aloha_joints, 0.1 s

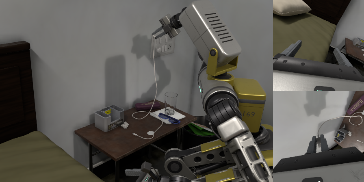R joints 104 98 -45 125 81 -104 -58, 317 -466 499, 72 -34 -60, -61 9 -79, 15. L joints -40 37 42 126 93 -41 143, 379 377 204, 88 -36 -32, -36 -93 6, 110. Torso joints 67. Camera 269 1211 894, 8 -92 -39, -99 -10 4
[-0.693, 0.654, 0.739, 2.200, 1.619, -0.724, 2.491, 1.00, 1.819, 1.707, -0.791, 2.184, 1.410, -1.815, -1.005, 0.13, 0.067]

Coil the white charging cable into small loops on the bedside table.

[-0.693, 0.655, 0.741, 2.201, 1.618, -0.724, 2.495, 1.00, 1.759, 1.773, -0.936, 2.192, 1.397, -1.647, -1.479, 0.09, 0.067]
